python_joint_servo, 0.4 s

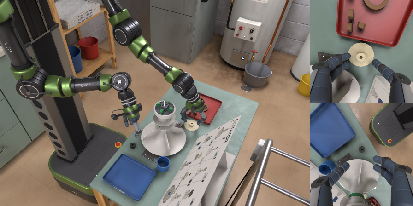R joints -26 -6 102 -36 -78 -116, 448 -110 877, 0 -1 -100, -81 58 0, 55, tips 0 -37 145, 12 36 146, -12 35 147. L joints -11 28 42 -13 -31 -160, 657 126 783, 0 0 -100, 100 0 0, 51, tips 0 34 146, 12 -33 146, -12 -33 146. Torso joints 736. Base. Camera 814 -681 1722, -29 64 -71, 91 41 0
right.servo_j([-0.461, -0.098, 1.778, -0.623, -1.356, -2.029])
right.gripper.move(0.055)
right.move_thumb(0.000, -0.037, 0.145)
right.move_index(0.012, 0.036, 0.146)
right.move_middle(-0.012, 0.035, 0.147)
left.servo_j([-0.187, 0.482, 0.728, -0.235, -0.533, -2.799])
left.gripper.move(0.051)
left.move_thumb(0.000, 0.034, 0.146)
left.move_index(0.012, -0.033, 0.146)
left.move_middle(-0.012, -0.033, 0.146)
torso.move(0.736)
base.move(0.000, 0.000, 0.000)

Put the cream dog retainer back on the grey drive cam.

right.servo_j([-0.450, -0.087, 1.495, -0.676, -1.136, -1.851])
right.move_index(0.012, 0.035, 0.146)
right.move_middle(-0.012, 0.035, 0.146)
left.servo_j([-0.186, 0.482, 0.728, -0.234, -0.532, -2.799])
